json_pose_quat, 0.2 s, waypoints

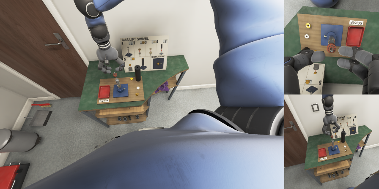R 602 43 268, 0 0 -100, 17 99 0, 26, tips 0 -25 158, 15 24 160, -15 24 161. Base. Camera 120 -21 763, 46 -13 -88, -26 -96 0
{"arm": {"position": [0.602, 0.043, 0.268], "rotation": [0.001, -0.085, -0.996, -0.002], "gripper": 0.026, "thumb": [0.000, -0.025, 0.158], "index": [0.015, 0.024, 0.160], "middle": [-0.015, 0.024, 0.161]}, "base": [0.000, 0.000, 0.000]}

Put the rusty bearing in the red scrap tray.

{"arm": {"position": [0.602, 0.042, 0.237], "gripper": 0.027, "middle": [-0.015, 0.024, 0.160]}}
